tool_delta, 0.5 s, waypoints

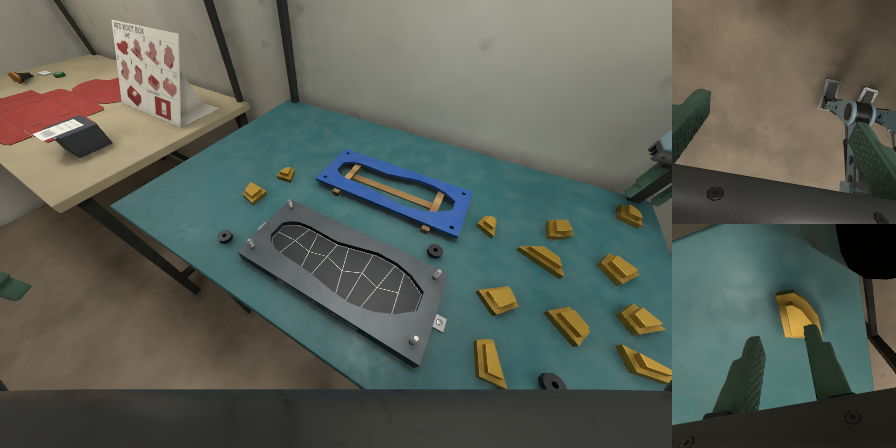R 642 325 335, 0 100 -2, 81 -1 -58, 32. L -452 261 106, 0 100 -1, 100 0 0, 110. Base. Head 0 52. Camera 387, 0 78 62, 100 0 0

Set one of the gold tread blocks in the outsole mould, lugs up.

R504514500500500504500 L500500500
